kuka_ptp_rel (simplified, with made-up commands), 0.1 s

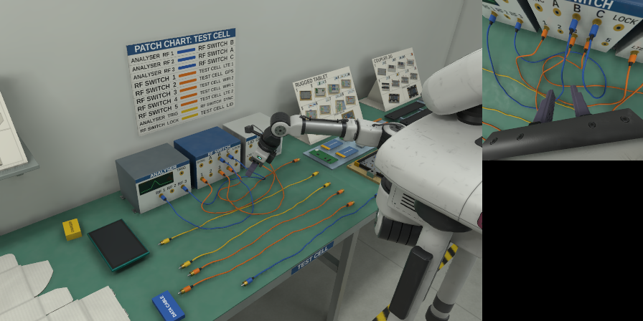R joints 59 96 -86 107 89 -68 17, 800 4 920, 36 22 -91, 53 -85 1, 31. Torso joints 583. Base. Camera -65 755 1666, 66 -54 -52, -62 -78 2

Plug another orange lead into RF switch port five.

PTP_REL {A1 -0.76, A2 -0.40, A3 0.15, A4 1.98, A5 0.53, A6 0.56, A7 -1.53}
SET_torso({t1 1.0})
